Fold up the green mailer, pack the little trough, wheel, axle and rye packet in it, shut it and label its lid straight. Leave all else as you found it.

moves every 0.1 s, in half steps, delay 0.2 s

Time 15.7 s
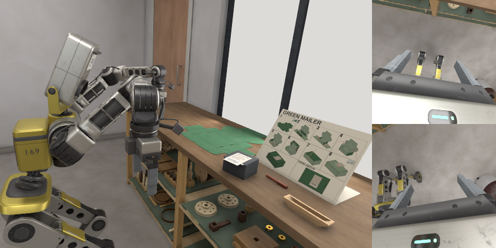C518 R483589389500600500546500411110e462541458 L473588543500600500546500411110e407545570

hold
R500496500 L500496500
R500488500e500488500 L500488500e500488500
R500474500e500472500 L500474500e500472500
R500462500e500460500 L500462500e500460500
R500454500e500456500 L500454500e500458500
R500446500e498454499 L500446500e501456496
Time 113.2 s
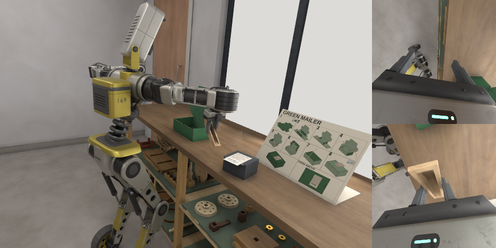C518 R544610557491599515587500550035e547549477 L427598664500600500594500533095e356550648

B500500551
L502500501 B500500539
B500500525
R503500499 B500500511
R503500497500502500500 L503500499
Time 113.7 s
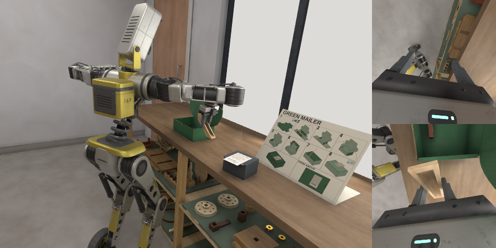C518 R538610581489599513574500567035e558549503 L400598660500600501585500552095e335550629

hold
hold
hold
R493490525488504491500
R486482548477506483500
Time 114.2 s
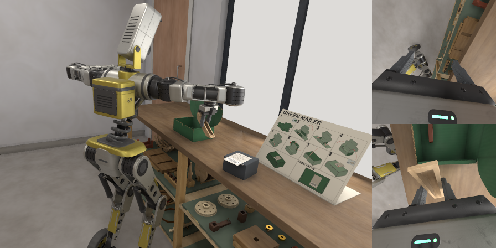C518 R537610582488599513574500567035e559549505 L399598659500600500584500554095e334550628

R483476562472508479500
R482476559474508479500
R482480558474508479500
R482486558474506479500
R482498558474506479500
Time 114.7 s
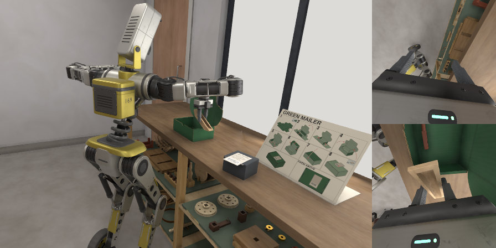C518 R534606594503600494577502563035e561543531 L398598659500600500584500554095e334550628

R482508558474508479500e453488619
R482516558474508479500e444498614
R482520558474508479500e435510608
R485526552474508479500e431522598
R485534546476506480500e429532584
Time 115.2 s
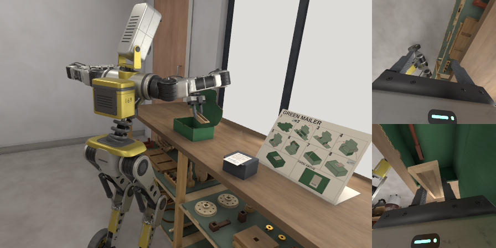C518 R529606609520593468582502557035e550539564 L398598659500600501584500554095e334550628

R487556534483504487500e443540560
R491578522e462548537
R498592510499500497500e474554522
R501594503e482556513
R500572500e486540508
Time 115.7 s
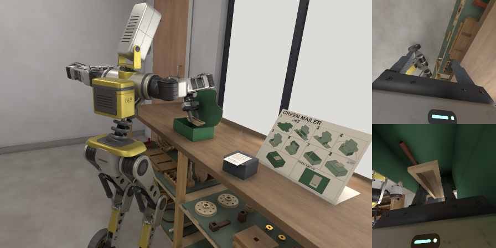C518 R525619620530582451585500552035e534549584 L398598659500600500584500554095e334550628

R500542500
R500518500
R500508500500500500514
hold
hold
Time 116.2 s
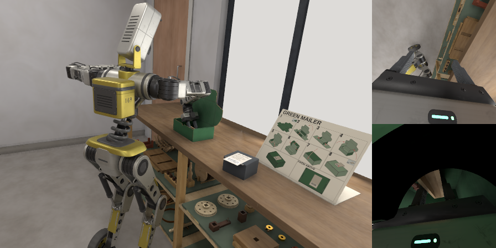C518 R525635620531582451585500552036e530558586 L398598659500600500584500554095e334550628

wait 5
R503498499
hold
hold
hold
R500456500
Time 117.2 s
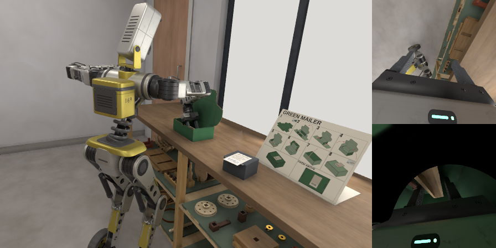C518 R526634620531582451585500552049e531558586 L398598659500600500584500554095e334550628

R501410498
R502394490503498503500
R505408476504496506500e539438464
R513438460510490512500
R515466444518486520505
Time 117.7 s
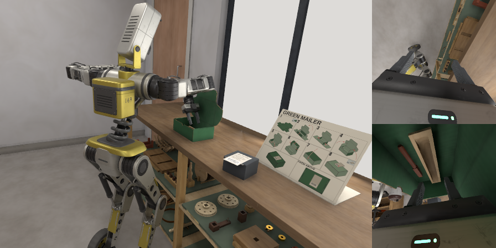C518 R526617619530583453585500553049e535550583 L398598659500600500584500554095e334550628

R517482432523484524500
R518488425525482524500
R518490424523482524500
R518490424523482524505
R518488424523482524500
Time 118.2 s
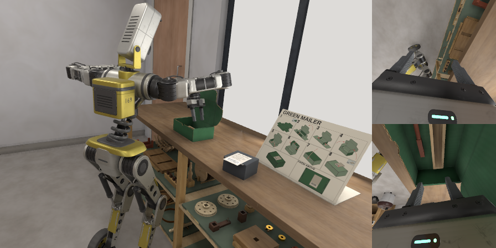C518 R530609602519595474575503566054e553541559 L398598659500600500584500554095e334550628

R518488424523482524500
R521490429523482524500
R531492435521482519505
R560496444512482502500
R589502452501480485500
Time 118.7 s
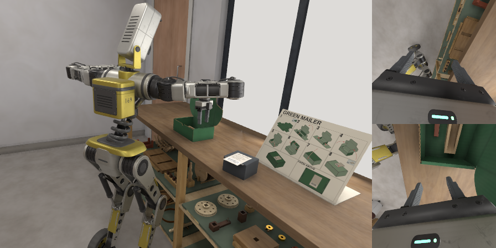C518 R536606582500600497562502578065e561545520 L398598659500600500584500554095e334550628

R604506463497480475500
R610508469495480473506
R613508472494482472500
R614508475494482470500
R615508479496480471500
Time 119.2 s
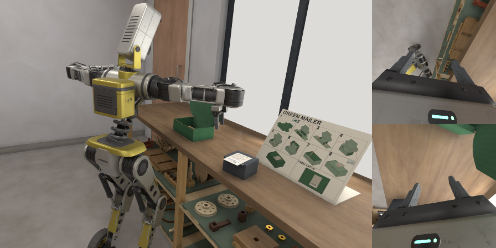C518 R561607571515599500546493588070e557550500 L398598659500600500584500554095e334550628

R615510486494480472505
R615516495492480471500
R614520505491478473500
R612522510489478472500
R612522515489478472506
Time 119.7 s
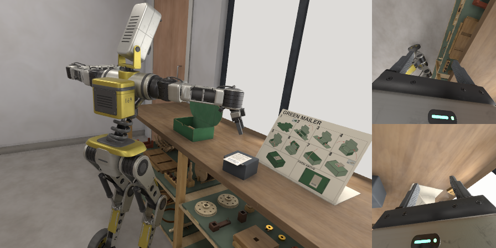C518 R592610567540592500526489596075e556551497 L398598659500600500584500554095e334550628

R611522517489476472500
R612522515489476472500
R609522516491478473500
R609522516491478473508
R609522516491478473500
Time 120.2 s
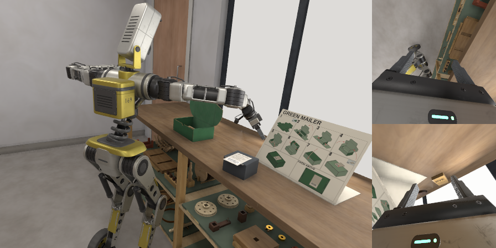C518 R622616570561579501503495600081e559552506 L398598659500600501584500554095e334550628

R609522516491478473500e512500571
R608524513500476477500e510506574
R603520511509476482500
R562516504507484488500
hold
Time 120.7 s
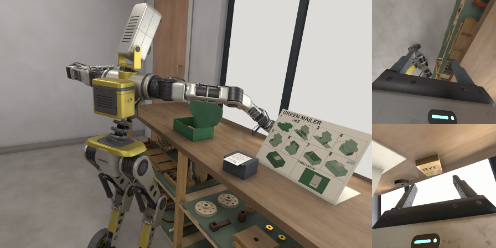C518 R651622573575565512483502598089e562554522 L398598659500600500584500554095e334550628

hold
hold
R501500503
hold
R500516500500500500497
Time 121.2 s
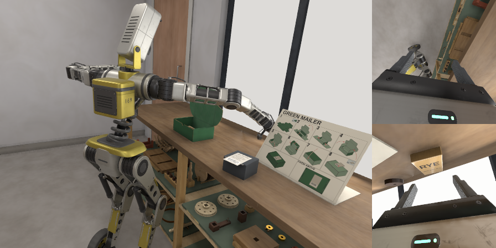C518 R656623574577561517478500598089e561558527 L398598659500600501584500554095e334550628

R498548499500498500500
R498562499500496500495
R501548498
R500526500
hold
